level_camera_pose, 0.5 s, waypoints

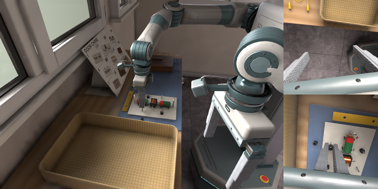R -1 534 643, 0 100 0, 18 0 98, 13. L 185 376 258, 0 100 0, -6 0 100, 128. Base. Camera 1351, 0 60 80, 100 0 0
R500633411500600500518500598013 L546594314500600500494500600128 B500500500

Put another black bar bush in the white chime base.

R500636411500600500518500598000 B501500500
